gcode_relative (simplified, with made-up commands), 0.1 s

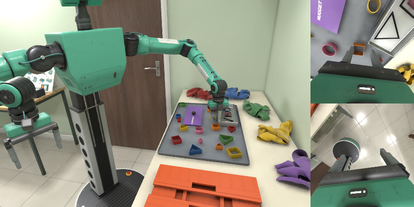R 382 -409 280, 0 0 -100, 0 -100 0, 110. L 537 486 63, 1 0 -100, 70 71 0, 53. Base. Camera 1008 -504 640, -65 65 -39, 73 68 -7

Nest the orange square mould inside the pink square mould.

T2 G91 G1 X0.7 Y-4.9 Z-3.0 A-0.4 B0.1 C1.2 S52.5
